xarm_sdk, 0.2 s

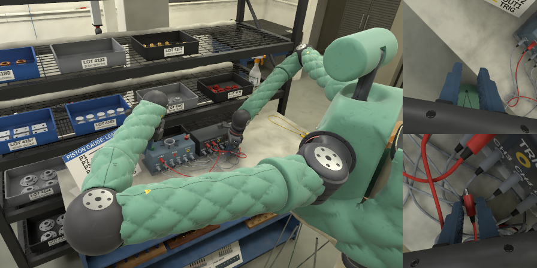R 581 -180 47, 20 15 -97, 62 -79 1, 19. L 654 305 310, 25 4 -97, 18 -98 0, 23. Camera -20 901 957, 49 -68 -55, -80 -60 3
right.set_servo_cartesian([580.7, -180.2, 47.2, 179.7, -14.1, 38.1])
right.set_gripper_position(147)
left.set_servo_cartesian([653.8, 305.3, 309.9, 179.9, -15.0, 10.1])
left.set_gripper_position(177)

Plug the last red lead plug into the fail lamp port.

right.set_servo_cartesian([580.7, -180.5, 47.1, 179.7, -14.2, 38.1])
right.set_gripper_position(0)
left.set_servo_cartesian([653.8, 305.2, 309.8, 180.0, -15.0, 10.1])
